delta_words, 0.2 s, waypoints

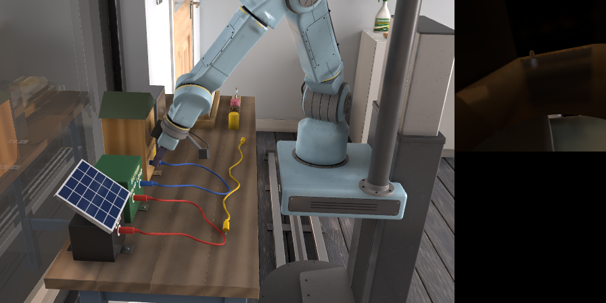R -162 499 1004, -47 88 2, 4 0 100, 21. Base. Camera 553, 1 43 91, 100 -2 0

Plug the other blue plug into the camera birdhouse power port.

R right 1 up 1 away 1 tipaway 0
